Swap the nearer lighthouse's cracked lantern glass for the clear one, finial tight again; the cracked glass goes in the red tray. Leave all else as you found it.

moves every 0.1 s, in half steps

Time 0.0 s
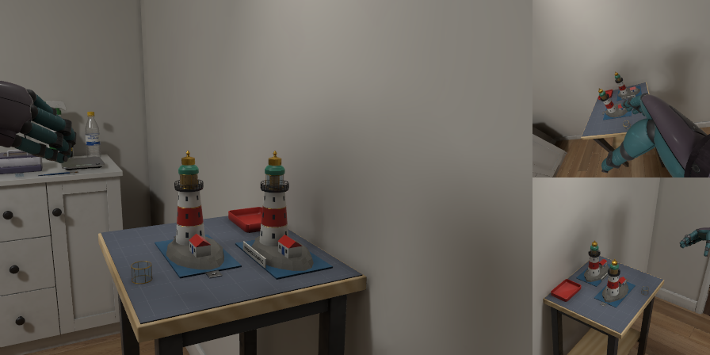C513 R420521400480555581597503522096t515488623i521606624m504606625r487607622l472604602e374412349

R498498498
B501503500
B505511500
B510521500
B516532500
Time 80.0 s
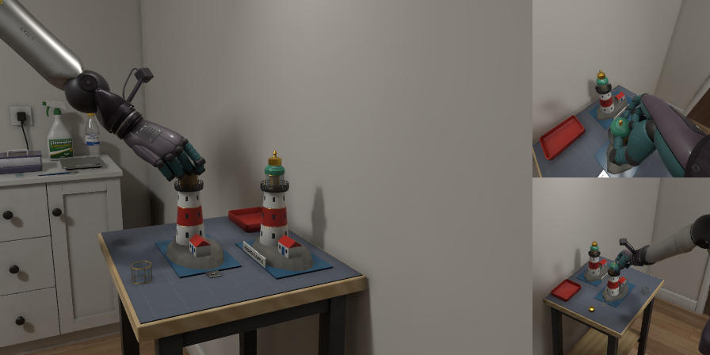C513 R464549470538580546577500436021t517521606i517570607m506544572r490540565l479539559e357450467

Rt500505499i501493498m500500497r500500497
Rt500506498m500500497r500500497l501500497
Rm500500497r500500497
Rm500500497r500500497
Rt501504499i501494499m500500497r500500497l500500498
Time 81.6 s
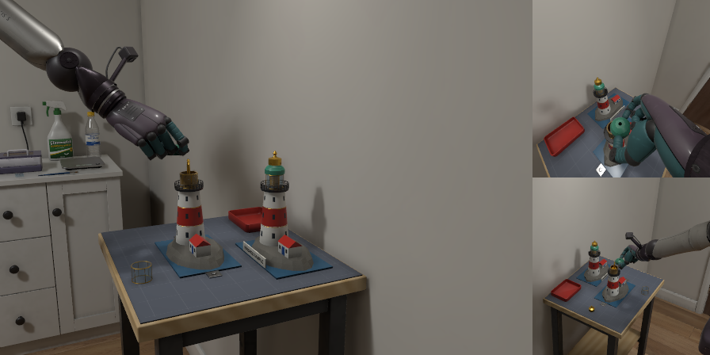C513 R456540468540580545575500434021t517522607i517570608m506544565r490542558l478541552e344446463

R446584483500510500500r500499502
R454612485500510500500
R458628485500510500500e520588598
R460638483500512500500
R460638485500512500500
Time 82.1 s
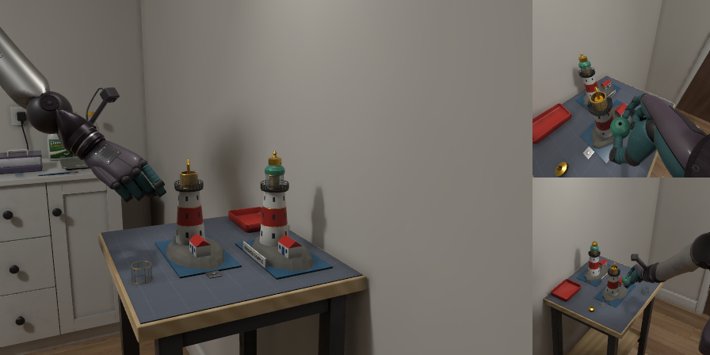C513 R447561465543580542570500429021t517522607i517570608m506544566r490541559l479540553e345459480

R462634487500510500500
R468620487500508500500m500500501l500500501
R478602488
R488578492
R494552496
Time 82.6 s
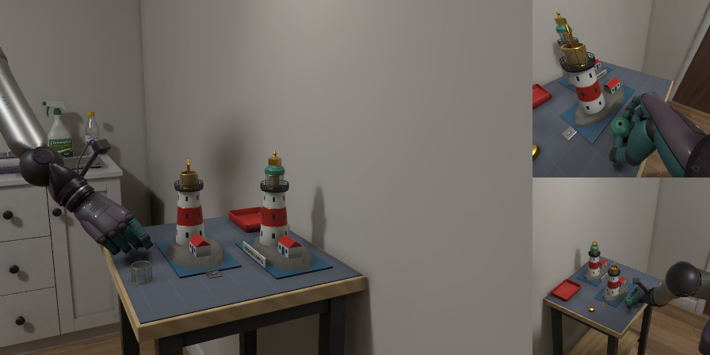C513 R442584463545580540566499425021t517522607i517570608m506544567r490541560l478540554e349480494

R498532498t500501499i500498499
Rt501500500i500499500
Rt500498500i500502500
Rt498495500i500504500
Rt497493501i499508499m500500502r500500502l500500502
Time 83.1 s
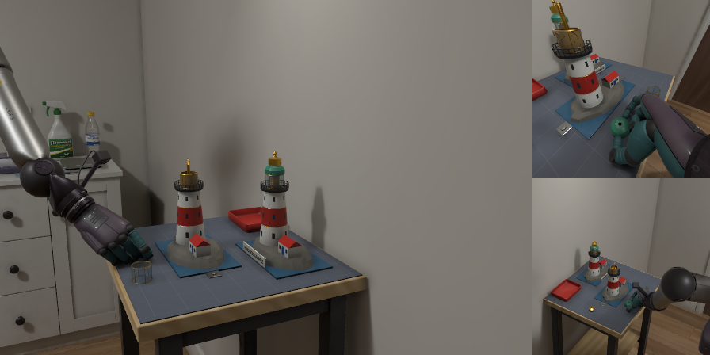C513 R441588463545580539566499425024t517519607i517572608m506544567r490541560l479540554e350483495

Rt499496500m500499504l500500503
R498502498502500500500t499498500i499504500m500499505r500500504l500500504
R498502498m500499505r500500505l500500504
Rt500499500l500499504
R500502498i500499500m500500502r500499505l500499505
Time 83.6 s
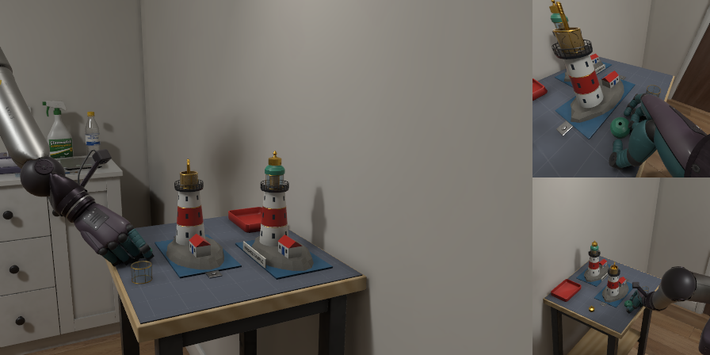C513 R441588463545580539566500425030t515516607i516579608m506543573r490541565l479539558e350483495

Rt501500500r500499504l500499505
Rr500499504
hold
hold
R496482494r500499500l500501500
R496458492
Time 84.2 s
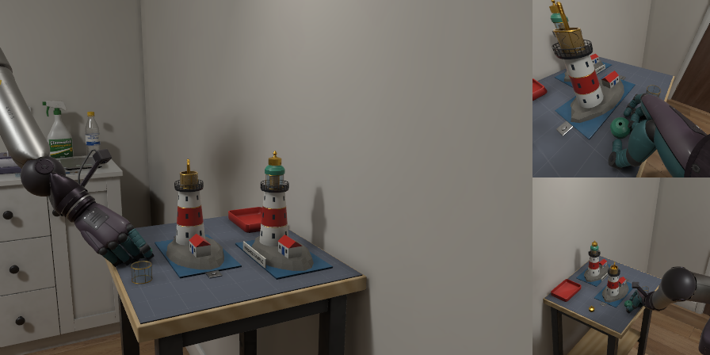C513 R441588463545580539566500425030t516516607i516578608m506543574r490539570l479538562e350483495

R502430492502496498500r500500499l500501499e487432466
R510408494504492498500r500500498l500500499e489412450
R524392495504488496500l500500498e500396430
R538382495506484496500r500500498e508386412
R546378497506480496500
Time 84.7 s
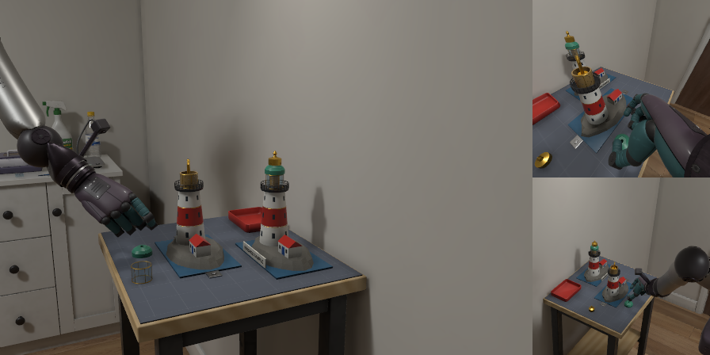C513 R443573463544579542569500428030t516516607i516578608m506543574r490539568l479539561e349465485

R550376497506480494500r500501499
R550374497506480494500
R550374497506480494500r500501499
R550376497506480494500
R546384497506480494500
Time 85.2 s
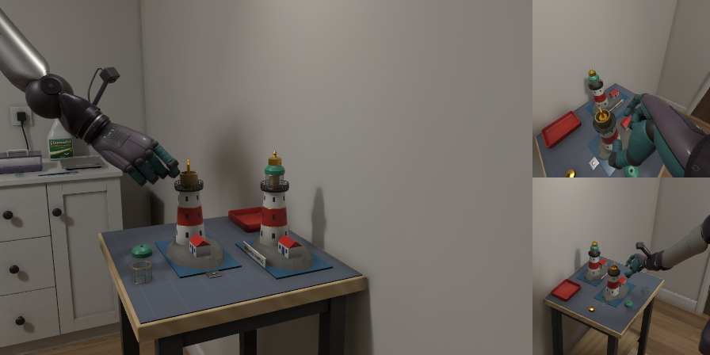C513 R453549463540576551578500438030t516516607i516578608m506543574r490540566l479539560e351445460

R538404497506484496500
R528426497504488496500
R516454498
R508476498
hold
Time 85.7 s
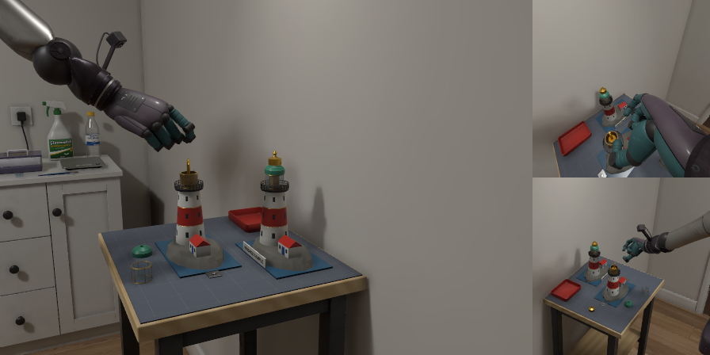C513 R460532463537573557584500446030t516516607i516578608m506543574r490540566l479539560e351437444

R500496498
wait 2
Rt500500501i500501502
Rt501496508i499507510
Rt501487515i498517516
Rt499478514i500522513
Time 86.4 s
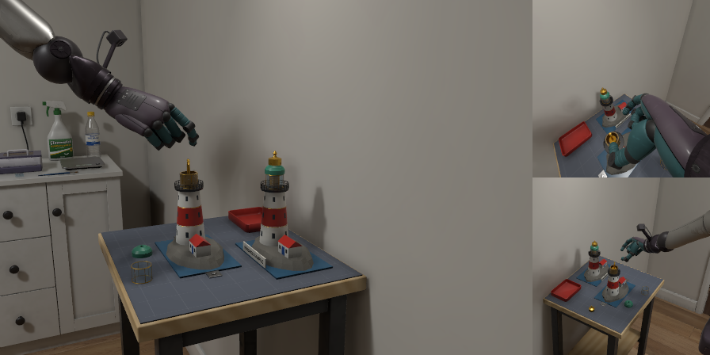C513 R460532463537573557584500446045t517508619i514591622m506543574r490540566l479539560e351437444

Rt500477508
Ri501510500
Rt499494500
Rt499498500
hold
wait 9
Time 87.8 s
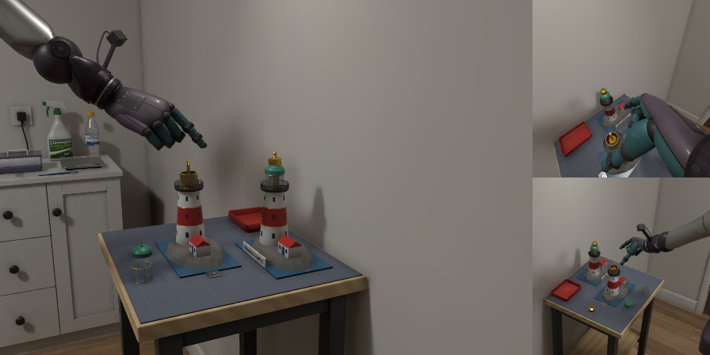C513 R460532463537573557584500446071t516488623i515605624m506543574r490540566l479539560e351437444

R500510502t499508501i500492502
R502520504t499516501i500482502
R504530508t499515501
R506532508t500512500i500488500
R506532510t500513500i500489500
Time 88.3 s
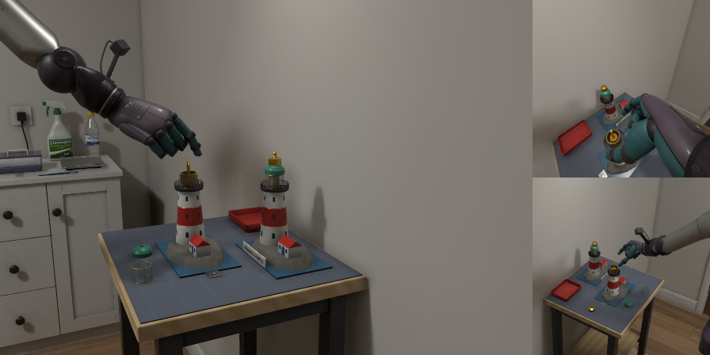C513 R461537465537573557584500446045t515505624i515586625m506543574r490540566l479539560e353439447

R506532510t500508500i500494500e523520538
R504534510t500506500i500496500m500500499r500500499l500500499e521522538
R504534510t500503500i500496500m500500501r499500500e521524538
R504534508t500503500i500496500r499500500e521524536
R504532508t500503500m500500501r500500501e521524534
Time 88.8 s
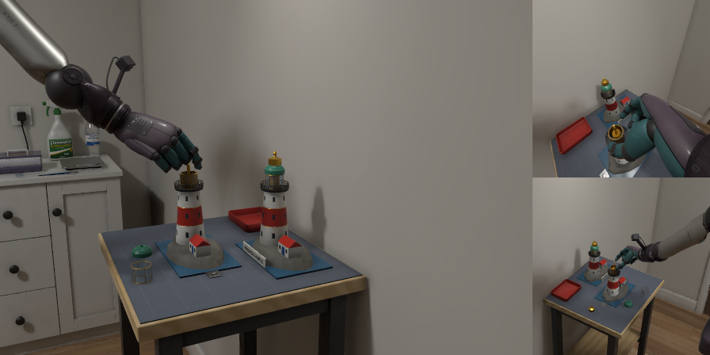C513 R462544467537573557584500446031t515514624i515578626m506543574r490540566l479539559e358443455

R504530508t500501500i500497500e521522530
R504526506t501506499i501493499m500500498r500501498l500500499e519520526
R504524504t500502500i500497500m500501500r500501500l500500501e516518522
R504520502t500501500i500501500l500500501e514516520
R502514502i499504500m500500501r500500501e510512514
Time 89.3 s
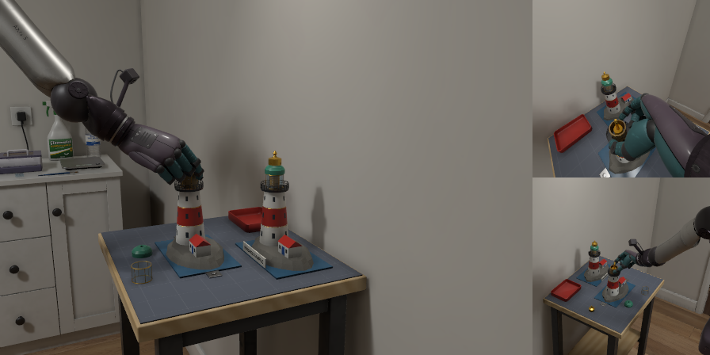C513 R463549469537573557584500446027t515517624i515575625m506544574r490541566l478539560e361447460

Re504508508
hold
Rt500505500i500495500
Ri500495500
Rt500505500
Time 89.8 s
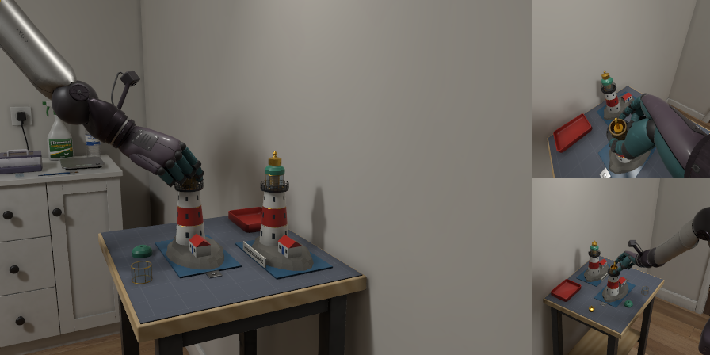C513 R463550469537573557584500446022t515521624i515573625m506543574r490541566l478539560e361448461

Rt500504500i500495500
Rt500504500
Rt500504500i500495500
Rt500501500i499500500
Rt500503499i500496499m500500499r500500499l501500499
Rt500506498i501493498m500500497r500500497l501500497
hold
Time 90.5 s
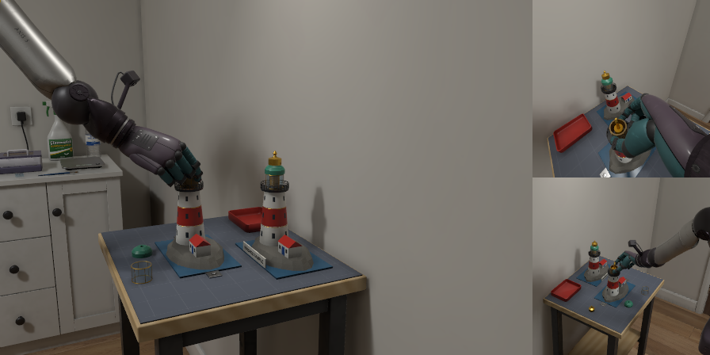C513 R463550469537573557584500446017t515524624i515569625m506543573r490541565l479539559e361448461

Rt500507499i501493499m500500497r500500497
Rm500500497r500500497l501500497
Rt501507499m500500497
Rm500500497r500500497
Rm500500497r500500497l500501498
R498492498
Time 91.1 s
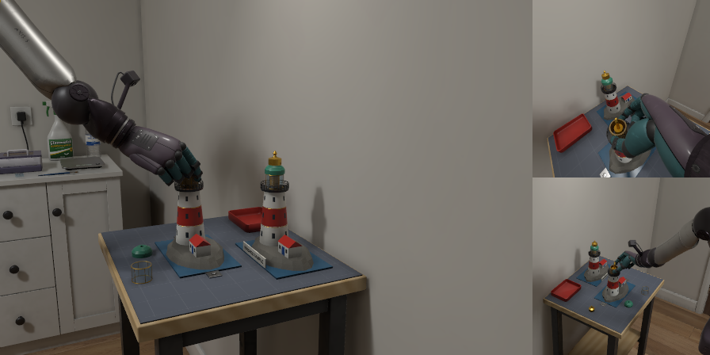C513 R463550469537573557584500446017t515525624i515569625m506543567r490540560l479539554e361448461

R498482498m500501498r500501498
R498462498m500501498l500501499
R500442498
R500426498
R500420496r499501499
